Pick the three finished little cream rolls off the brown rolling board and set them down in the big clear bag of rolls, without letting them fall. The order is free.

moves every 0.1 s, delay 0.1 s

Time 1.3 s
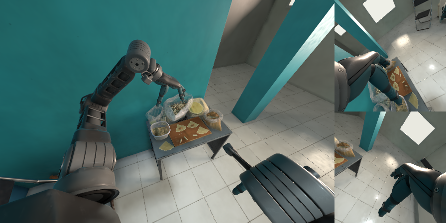C545 R565597272501600500594499535096t515488623i521606624m504606625r487607622e574558178 L506579347501600500406501465096t515512623i521394624m504394625r487393622e415590348

hold
Lm500502500
Li498500500m500519499r500511501
Li496500500m500544485r500542494
Li495500500m502555462r502563467
Lm502540457r503550448
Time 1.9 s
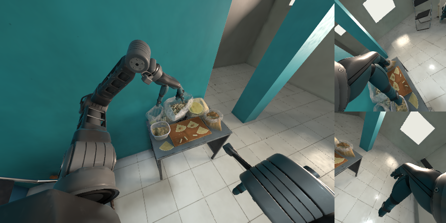C545 R565597272501600500594499535096t515488623i521606624m504606625r487607622e574558178 L506579347501600500406501465085t515512623i518395624m504429617r487424620e415590348

Li498500500m502517470r502522456
Lm501504487r501502478
Lm500501494r500500492
Lm500500495
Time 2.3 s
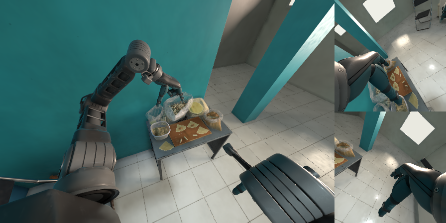C545 R565597272501600500594499535096t515488623i521606624m504606625r487607622e574558178 L506579347501600500406501465072t515512623i515395624m506456578r490460569e415590348

B500504495
B500514482
B500527464
B500539448
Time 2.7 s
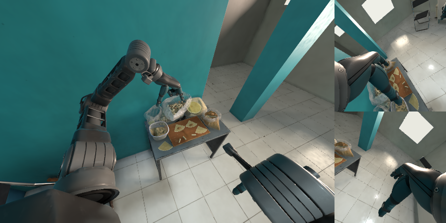C545 R565597272501600500594499535096t515488623i521606624m504606625r487607622e575558178 L506580347501600499406501465072t515512623i515394624m506456574r490460566e413590346

B498548437
B495552432
B493551433
B492546439
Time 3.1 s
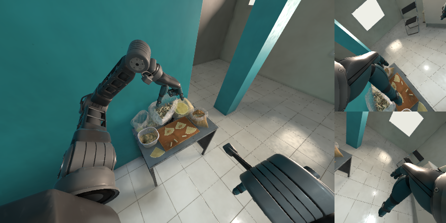C545 R565597272501600500594499535096t515488623i521606624m504606625r487607622e576558178 L506579347501600500406500465072t515512623i515394624m506456574r490460566e413590344

B492536451
B493524467
B496510485
hold
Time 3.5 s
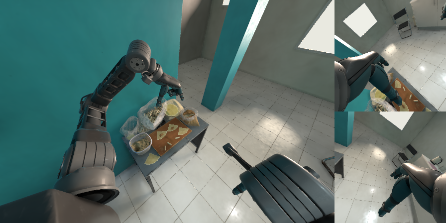C545 R565597272501600500594499535096t515488623i521606624m504606625r487607622e575558178 L506579347500600500406500465072t515512623i515394624m506456574r490460566e415590347

hold
hold
hold
hold
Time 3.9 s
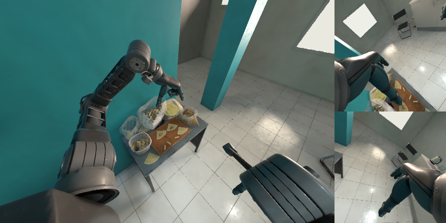C545 R565597272501600500594499535096t515488623i521606624m504606625r487607622e574558178 L506579347501600500406501465072t515512623i515394624m506456574r490460566e415590348

hold
hold
L500514507500502500500t500490502i500510502
L501529515500503501500t500488502i500511502
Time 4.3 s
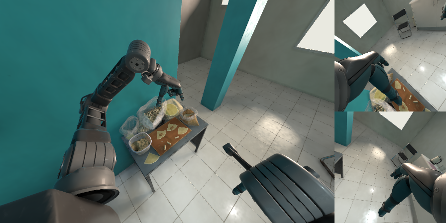C545 R565597272501600500594499535096t515488623i521606624m504606625r487607622e574558178 L506580347501600500406501465071t515512623i515395624m506456574r490460566e415590348

L501541519500504500500t500487501i500513500
L500546520500505500500t500491497i500511493
L499550519500505500500t500491492i500511488e481520480
L499551517500504500500t500489485i501511484e482516480
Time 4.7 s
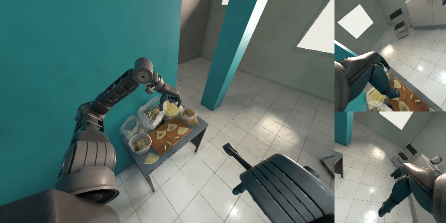C545 R565597272501600500594499535096t515488623i521606624m504606625r487607622e574558178 L506597355500600499404500471045t515496623i516414622m506456574r490460566e409598342

L498551515500504500500t501490485i501510489e485515481
L497551513500504499500t501489489i501510494e486516480
L496552511500504499500t501488495i501509498e487513481
L495553509500505500500e488511482
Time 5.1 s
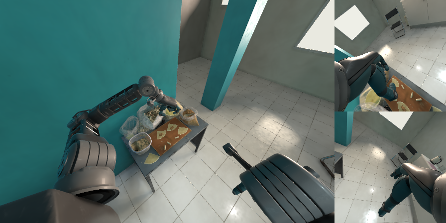C545 R565597272501600500594499535096t515488623i521606624m504606625r487607622e574558178 L505619362500600499403500477025t517482607i517427608m506456574r490460566e403605334

L495553507500505500500t501492500i501505500e490510484
L495553505500504500500t500499500i500502500e491509485
L495553503500504500500t500497498i501508497m500500498r500499498e493508487
L495552502500505499500t500500499i500502500m500500501r500499500e495508488
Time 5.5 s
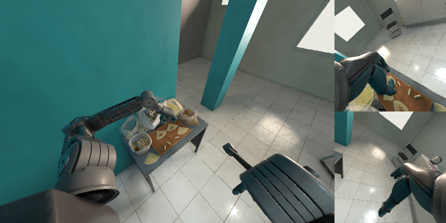C545 R565597272501600500594499535096t515488623i521606624m504606625r487607622e574558178 L503642364500600499401500484014t517474607i518433607m506456574r490460566e398609327

L495553501500505499500t500498500i500500501m500500501e496508490
L495553500501505500500t501493498i501506498m500500499r500500499
L495553499501505500500t501499501i500499501m500499500r500501500
L496553498500505499500t500501501m500500501
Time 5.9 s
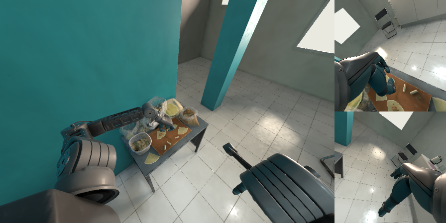C545 R565597272501600500594499535096t515488623i521606624m504606625r487607622e574558178 L500664364500600500400500491006t517469605i518439606m506457573r490459565e397612323

L497553497500505499500m500500501r500500501
L498552496500505500500
L499546496500504500500
L499538497500503500500
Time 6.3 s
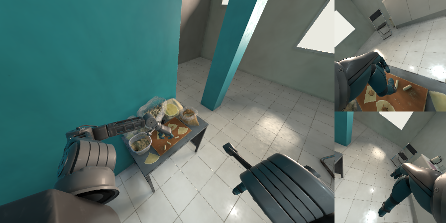C545 R565597272501600500594499535096t515488623i521606624m504606625r487607622e574558178 L499687363500600500400500498011t517471606i518435608m506456574r490460566e399617321

L499523499500502500500
L500509500
hold
L500500500
